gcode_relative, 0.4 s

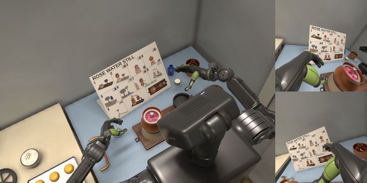R 492 -274 228, 20 85 -48, 97 -23 0, 96, tips 15 -22 117, 21 116 118, 4 116 119, -13 117 115, -28 114 95. L 441 98 177, 1 -81 -58, -100 0 -1, 32, tips 15 -23 124, 23 -70 125, 6 -70 125, -10 -40 66, -21 -39 59. Base. Camera -158 243 1274, 54 -23 -81, -49 -87 -9

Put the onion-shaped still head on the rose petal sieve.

T1 G91 G1 X-17.4 Y-71.6 Z-51.9 A-0.9 B-1.9 C-6.4 S96.0
T2 G91 G1 X0.1 Y0.9 Z-0.4
